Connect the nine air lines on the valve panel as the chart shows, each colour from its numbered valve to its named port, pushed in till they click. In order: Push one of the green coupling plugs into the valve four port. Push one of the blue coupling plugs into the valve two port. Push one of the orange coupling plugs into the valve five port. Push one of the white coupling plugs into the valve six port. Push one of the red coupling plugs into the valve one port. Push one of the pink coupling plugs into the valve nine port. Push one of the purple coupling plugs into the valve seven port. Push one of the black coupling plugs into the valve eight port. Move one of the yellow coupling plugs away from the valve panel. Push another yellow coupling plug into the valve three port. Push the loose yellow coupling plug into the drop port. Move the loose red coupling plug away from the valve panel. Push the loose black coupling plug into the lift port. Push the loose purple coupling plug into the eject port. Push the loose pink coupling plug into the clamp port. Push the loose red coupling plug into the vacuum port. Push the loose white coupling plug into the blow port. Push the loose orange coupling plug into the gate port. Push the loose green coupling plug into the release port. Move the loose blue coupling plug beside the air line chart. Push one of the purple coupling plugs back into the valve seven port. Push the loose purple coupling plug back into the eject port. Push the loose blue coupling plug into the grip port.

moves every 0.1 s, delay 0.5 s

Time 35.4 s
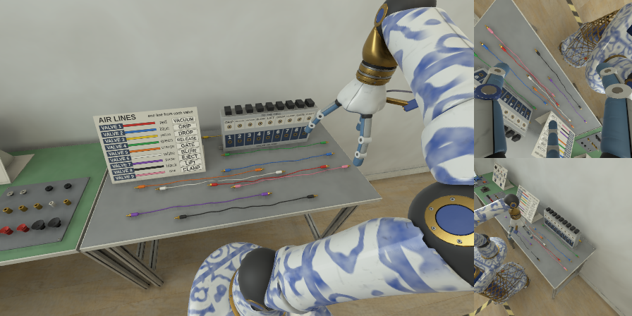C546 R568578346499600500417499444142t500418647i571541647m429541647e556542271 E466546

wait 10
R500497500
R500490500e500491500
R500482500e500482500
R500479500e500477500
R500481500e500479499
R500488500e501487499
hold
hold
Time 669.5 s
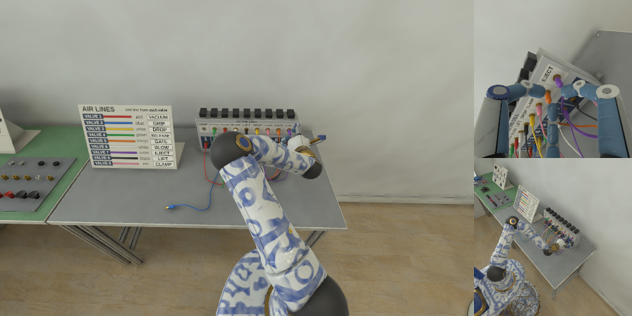C548 R562636410502528596500596472027t500479632i519511633m481511633e498575324 E500548

R499491485489500500500
R499496495495500499500
hold
hold
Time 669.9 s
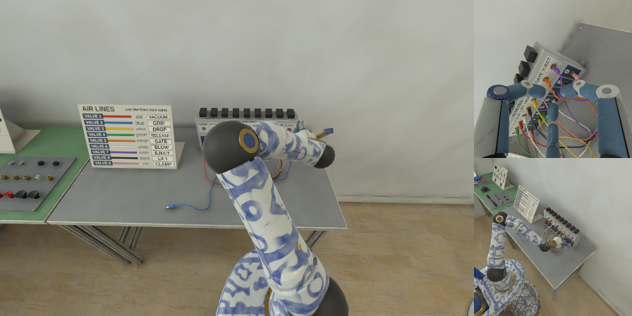C548 R561628398501551586499586449027t500479632i519510633m482510633e499557308 E500548

R491501497502507501500
R480502493504514502500
R466501489506521502500
R460501488507526503500
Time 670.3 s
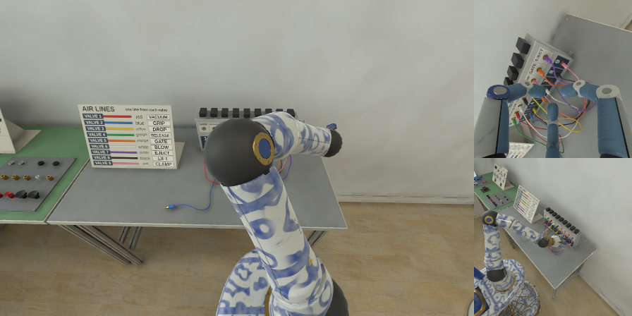C548 R560625391501564577499577436027t500479632i519510633m482510633e502548298 E500548

R456502487508530504500
R455502486509531504500
R454503486511530503500
R453504486512530502500
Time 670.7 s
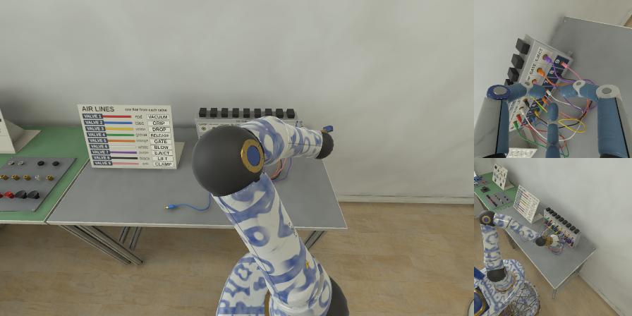C548 R556625390508562578492578438027t500479632i519510633m482510633e496549293 E500548

R452507486515529501500
R453510485517527500500
R452512486518527499500
R452513486517527500500
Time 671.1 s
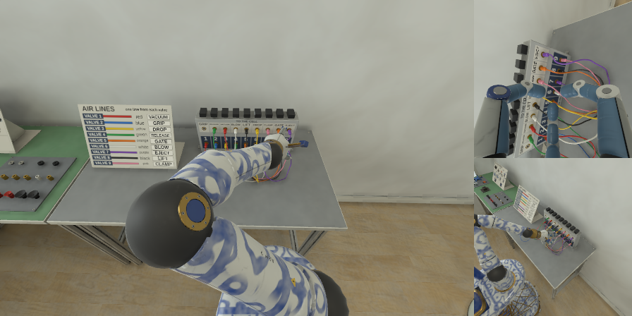C548 R540626384535555576466583456027t500479632i519510633m482510633e482554274 E500548

R454514486514525505500
R456515487510522512500
R462514489503516521500e503495514
R467513490498510528500
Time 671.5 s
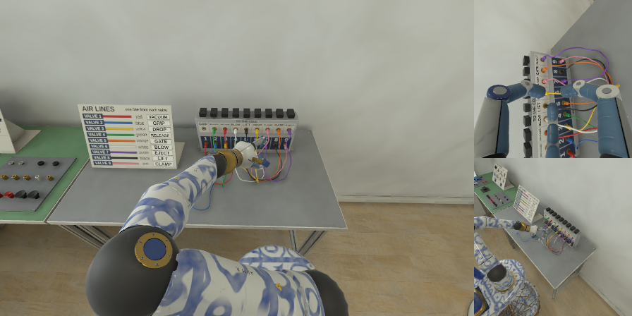C548 R521628378563541566452588492027t500479632i519510633m482510633e471566264 E500548

R470511490496507531500
R471511491495507532500
R471511492495507533500
R471512491496506533500
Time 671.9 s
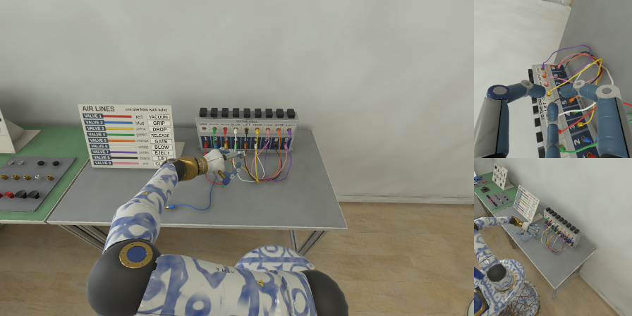C548 R502633371581534547449582527027t500479632i519510633m482510633e463579267 E500548

R472513490495506532500
R472514491494507532500e526475512
R471517492491509531500
R471521492488510529500
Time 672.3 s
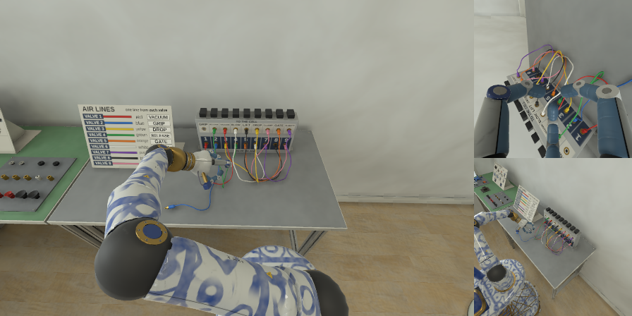C548 R488639366566566536425557533027t500479632i519510633m482510633e469568271 E500548

R472523492485511528500
R471524492484511529500
R471523492485511529500
R472523492485511528500e515504534
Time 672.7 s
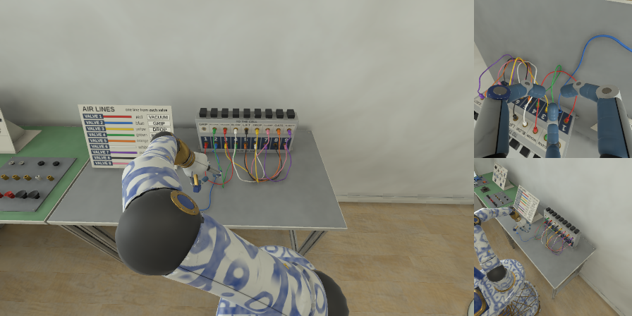C548 R475646362533591526410522538027t500479632i519510633m482510633e480556275 E500548

R474523492485510527500e513508534
R475522493486509526500
R480518495489508521500
R486513496493506515500
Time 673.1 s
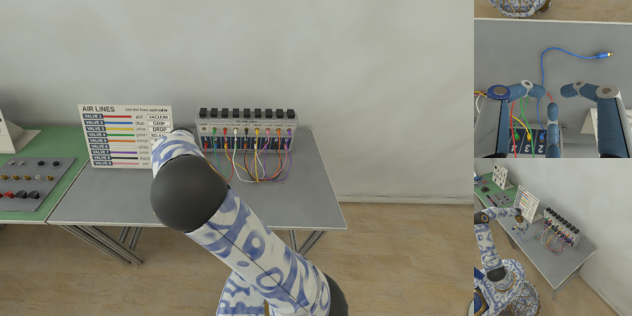C548 R462656357497600505414495551027t500479632i519510633m482510633e487553287 E500548

R492506498496504509500
hold
hold
R501500501
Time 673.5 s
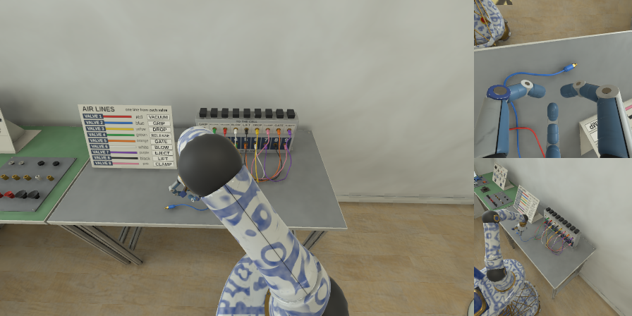C548 R450666353461591488428478565027t500479632i519510633m482510633e492557300 E500548

hold
hold
R492505498501504499500
R484511496501508498500
